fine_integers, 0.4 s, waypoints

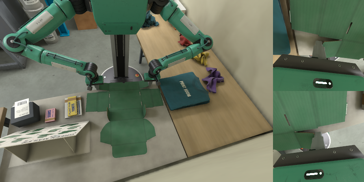R 418 -195 26, 0 3 -100, -1 -100 -3, 0. L 418 195 28, 0 -3 -100, 0 -100 3, 0. Base. Camera 957 -41 863, -50 13 -85, 13 99 8
41810,-19526,2626,-31101,104,76,0,41802,19516,2799,31139,1,60,0,0,0,0

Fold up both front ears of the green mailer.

42197,-16551,5626,-28465,91,146,0,41415,16541,4799,28487,30,53,0,36,-5,-1
